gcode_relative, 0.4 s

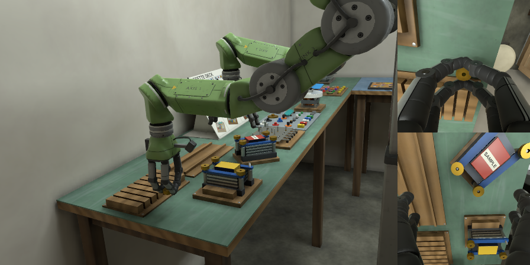R 417 -197 150, 0 0 -100, -100 0 0, 126, tips 18 -80 143, 18 80 143, -18 80 143, -18 -80 143. L 431 189 71, 0 0 -100, -11 99 0, 0, tips 19 2 146, 18 -4 146, -18 -3 145, -18 4 146. Base. Camera -89 858 464, 50 -82 -28, -86 -50 -7

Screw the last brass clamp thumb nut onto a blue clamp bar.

T2 G91 G1 X-42.3 Y-61.9 Z37.4 A0.1 B-0.1 C47.2 S0.0
